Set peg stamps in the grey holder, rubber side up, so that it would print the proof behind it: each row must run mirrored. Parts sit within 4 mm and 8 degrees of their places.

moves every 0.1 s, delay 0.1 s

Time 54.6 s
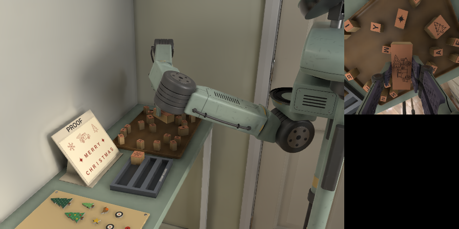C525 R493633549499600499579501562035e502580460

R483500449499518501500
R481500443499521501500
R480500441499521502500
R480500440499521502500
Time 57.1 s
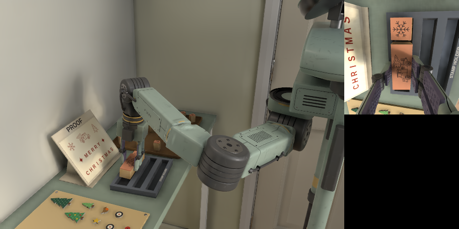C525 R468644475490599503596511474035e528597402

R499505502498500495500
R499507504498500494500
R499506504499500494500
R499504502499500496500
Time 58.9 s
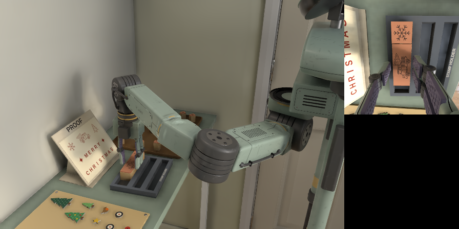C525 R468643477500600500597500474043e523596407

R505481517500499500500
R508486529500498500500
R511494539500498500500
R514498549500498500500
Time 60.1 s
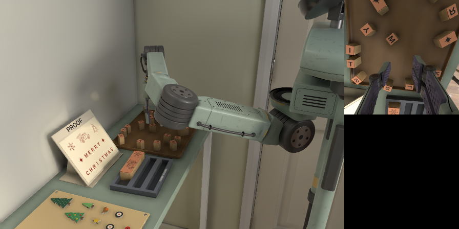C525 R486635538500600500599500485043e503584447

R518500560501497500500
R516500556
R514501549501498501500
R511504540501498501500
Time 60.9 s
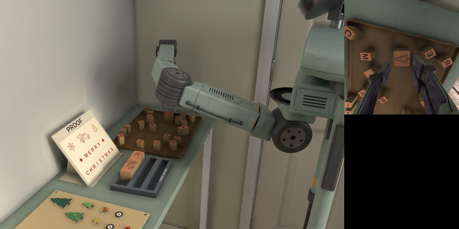C525 R497640575500600500600500491043e502585485

hold
hold
hold
R500505500
R501510500
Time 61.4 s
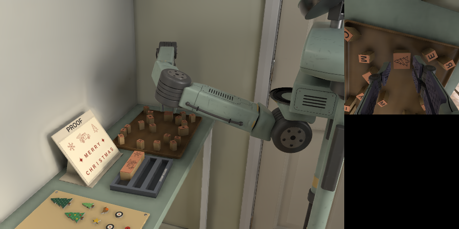C525 R497641575500600500600500491043e501586485

R500514499
R500514499
R500510500
R500504500500500500460
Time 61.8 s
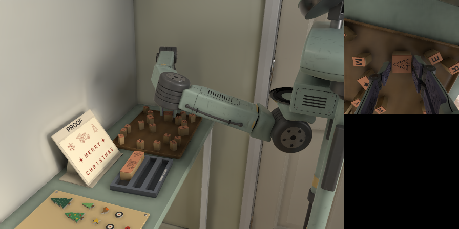C525 R497646575500600500600500491043e501588484

R500501500500500500460
R500500500500500500460
R500500500500500500462
hold
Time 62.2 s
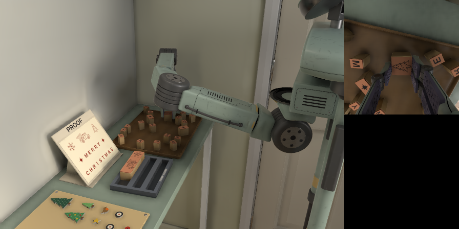C525 R497647575500600500600500491036e500589484

hold
hold
hold
R500499500
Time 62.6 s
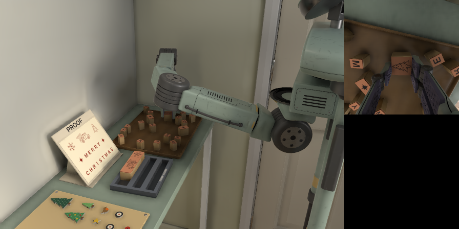C525 R497647575500600500600500491035e500589484

R500495500
R500489500
R500482500
R500476500
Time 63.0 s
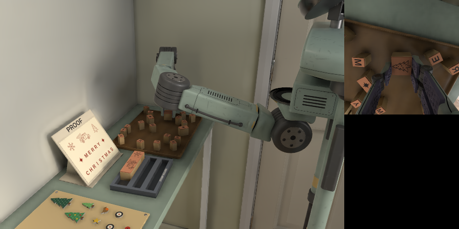C525 R497646575500600500600500491035e501588484

R500476497
R498477493
R495484483500501501500
R492491473
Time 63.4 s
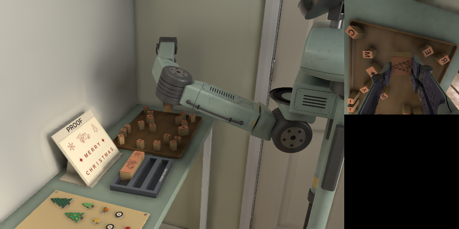C525 R497635573500600500600500490035e502583483

R488496461500501501500
R485499450500502501500
R484500443500503501500
R483500440499503501500
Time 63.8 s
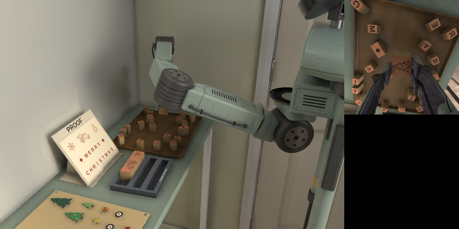C525 R492632557498600501599502488035e501581467

R482500438499503501500
R482500437
R482500437500502501500
R482501439500503501500e518511450
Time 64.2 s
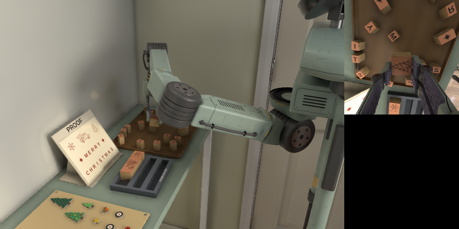C525 R484632530496600501599504484035e506582441

R482501438499503501500
R482500437499503501500
R482500438500502502500
R482500438500502502500
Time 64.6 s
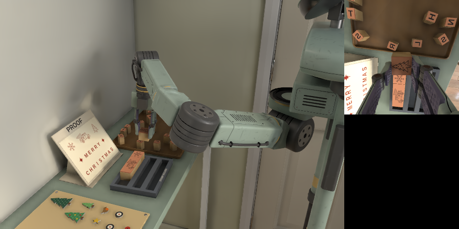C525 R477633506494600502598506480035e515587420

R482500439500503502500
R482500440
R484500446499502501500
R487501453499502501500
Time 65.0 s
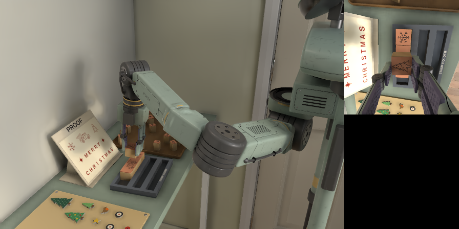C525 R469633479491600503597509477035e527591404

R491505466500501501500
R493510476500501501500
R496516488
R499519496
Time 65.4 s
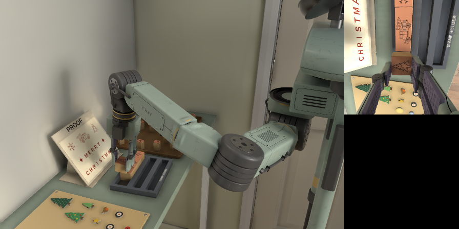C525 R464635460490599503596510474035e534595398

R500517500
R500512501
R500506501
R500502500
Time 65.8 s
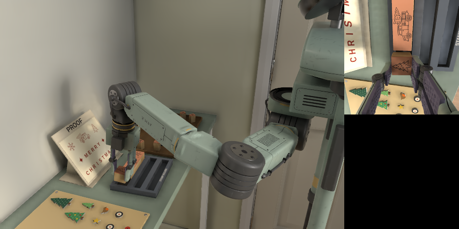C525 R463642459490599503596510474035e535598397

hold
hold
R500502502
R501504503
R503504502
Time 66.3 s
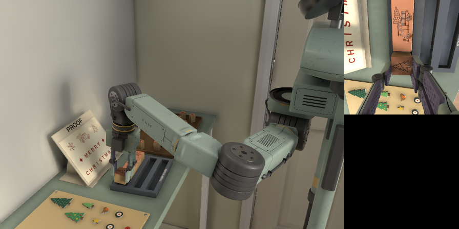C525 R463643459490599503596510474035e535599397

R503503500
R501504499500500498500
R499505500499500495500
R498506501498500494500
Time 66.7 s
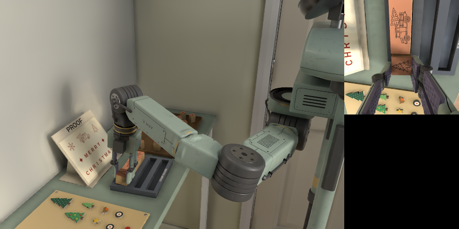C525 R464644459491600503596510474035e535599396

R498506501498500494500
R498504501499500496500
R499502500499500498500
hold
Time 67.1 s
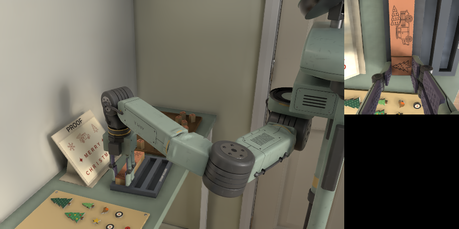C525 R463647460499600500597501474035e530599400

R500500500
hold
hold
R500500500500500500510
R500500500500500500507
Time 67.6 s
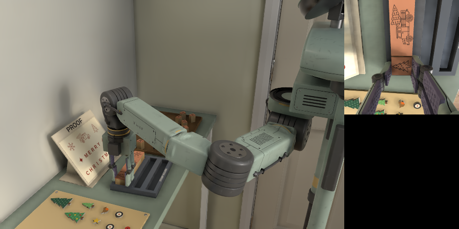C525 R463647459500600500597500474035e530599400

hold
hold
R500497500
R500492500
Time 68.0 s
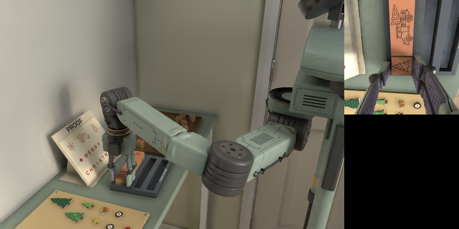C525 R463647459500600500597500474042e530599400

R500486501
R500481502
R501479508500498499486e498482506
R503481518500496500500
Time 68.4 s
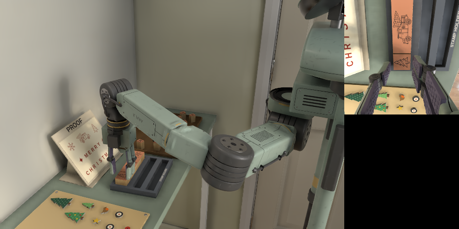C525 R463640460500600500597500474042e530596401

R504487531500495500500
R506495543500493500500
R507499553500490500500
R508500561500489500500
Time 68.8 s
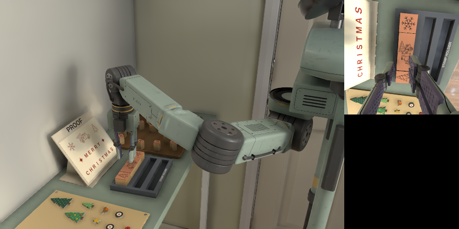C525 R465636476500600500599500484028e525590407

R509500564500489500500
R509500565501489500500
R509500565501488500500
R509500566501488500500
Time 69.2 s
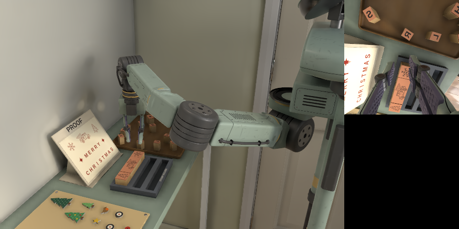C525 R469636504500600500600500501028e513586423

R509500567500488500500
R508500565500488500500
R509500566501488500500
R509500565501489501500
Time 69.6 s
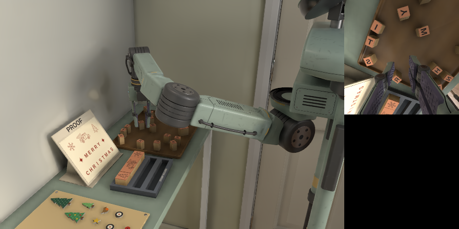C525 R473636533501600499598499519028e504583446

R509500562501489501500
R507500555501490501500
R505503544501492500500
R504509532500494500500
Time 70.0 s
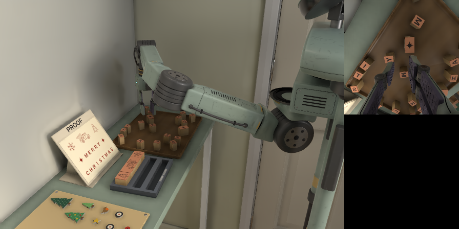C525 R477636559500600500594500535028e501582470

R502512520500496501500
R501512509
R500509503501500500500
hold
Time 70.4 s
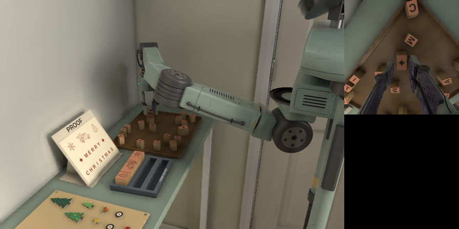C525 R478641567500600499592500539028e501584480

hold
hold
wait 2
R500505499
R500510499
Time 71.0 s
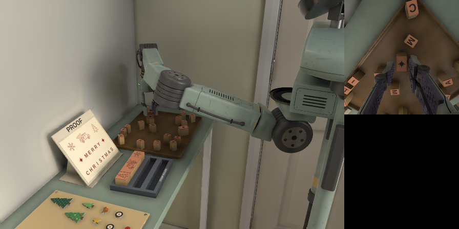C525 R478641567500600500592500539028e501585480

R500514499500499500500
R500514500
R500510500
R500505500500500500472
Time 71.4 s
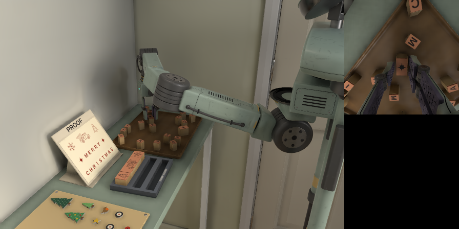C525 R478646567500600500592500540028e500587479

hold
hold
hold
hold
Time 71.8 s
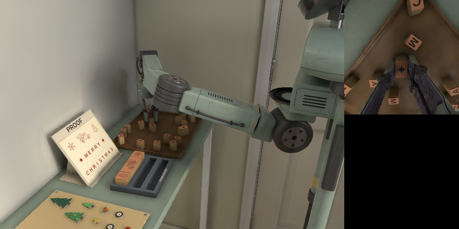C525 R478648567500600500592500540022e500588479

hold
R500499500
R500494500
R500489500
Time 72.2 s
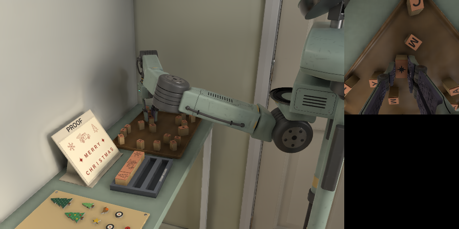C525 R478647567500600500592500540021e500588479

R500482500
R500476499
R501475497500501500500
R501478492500502501500
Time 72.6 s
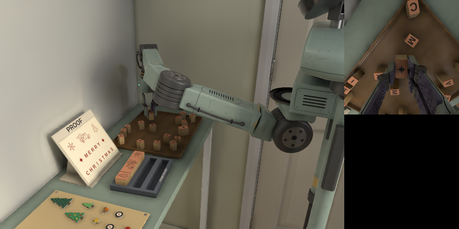C525 R478640566500600500592500540021e501584479

R501485481499505501500
R502491470499507501500
R504496457499510502500
R504499446499513503500
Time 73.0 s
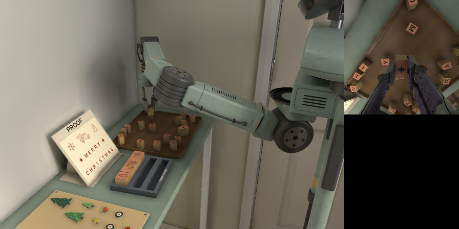C525 R479633559498600500594502533021e502580472

R505500439499515503500
R505500437499516503500
R505500436499516503500
R505500435499515503500
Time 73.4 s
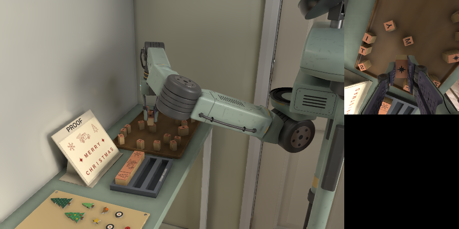C525 R481632533492600500599508512021e506578445

R506500434499515504500
R506501435499516504500
R504500444499514503500e531517450
R503501452500512502500
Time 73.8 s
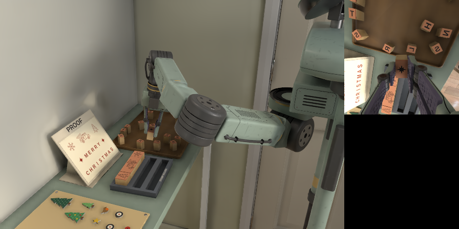C525 R483632505486599502598514489021e519582418

R503505464500509501500
R502511476500506501500
R501517488
R500520496
